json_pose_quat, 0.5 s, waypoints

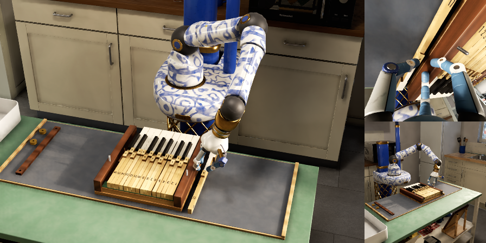R 495 183 70, 0 -34 -94, -1 -94 34, 27, tips 0 -22 146, 18 11 147, -18 11 146. Base. Camera 1909 507 1197, -80 -23 -55, -27 96 1
{"arm": {"position": [0.495, 0.183, 0.070], "rotation": [0.174, 0.985, -0.006, -0.001], "gripper": 0.027, "thumb": [0.000, -0.022, 0.146], "index": [0.018, 0.011, 0.147], "middle": [-0.018, 0.011, 0.146]}, "base": [0.000, 0.000, 0.000]}

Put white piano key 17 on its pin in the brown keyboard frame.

{"arm": {"position": [0.496, 0.184, 0.035], "rotation": [0.173, 0.985, -0.005, 0.001], "thumb": [0.000, -0.023, 0.147], "index": [0.019, 0.010, 0.146], "middle": [-0.019, 0.011, 0.146]}}
